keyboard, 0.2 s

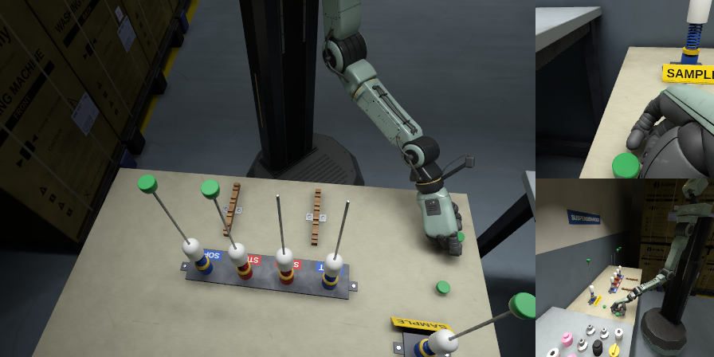R 440 875 368, 56 81 -17, -29 0 -96, 21, tips 22 28 129, 23 84 130, 8 53 90, -13 49 80. Base. Camera 888, -7 83 56, 100 8 0

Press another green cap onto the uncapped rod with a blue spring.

> f1
